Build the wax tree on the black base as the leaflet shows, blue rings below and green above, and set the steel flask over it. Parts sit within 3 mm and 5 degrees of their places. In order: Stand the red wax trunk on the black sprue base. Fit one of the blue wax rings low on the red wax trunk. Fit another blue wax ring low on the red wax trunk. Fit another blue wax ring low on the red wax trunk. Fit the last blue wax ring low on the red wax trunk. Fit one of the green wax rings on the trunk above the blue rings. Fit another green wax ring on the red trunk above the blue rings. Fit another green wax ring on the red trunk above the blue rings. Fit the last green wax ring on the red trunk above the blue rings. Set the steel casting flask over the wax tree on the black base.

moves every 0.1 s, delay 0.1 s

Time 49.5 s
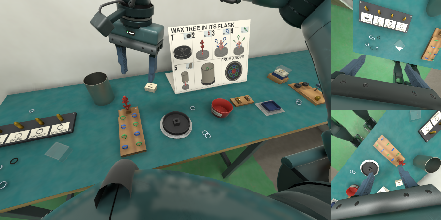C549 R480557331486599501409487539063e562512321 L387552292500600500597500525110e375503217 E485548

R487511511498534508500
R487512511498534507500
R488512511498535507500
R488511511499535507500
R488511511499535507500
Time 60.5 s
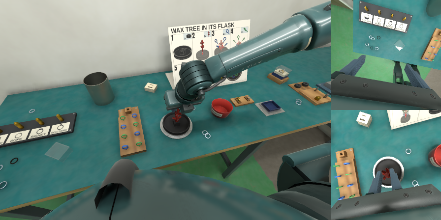C549 R511598338490591540597500525022e585516316 L387552292500600500597500525110e375503217 E485548

hold
hold
hold
hold
hold
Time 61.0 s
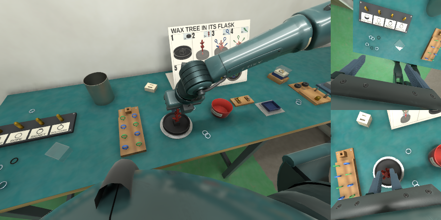C549 R511598338490591540597500525022e585516316 L387552292500600500597500525110e375503217 E485548

hold
hold
hold
hold
hold
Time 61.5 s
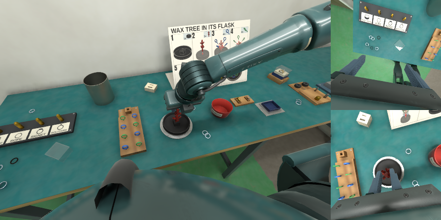C549 R511598338490591540597500525022e585516316 L387552292500600500597500525110e375503217 E485548

hold
hold
hold
hold
hold
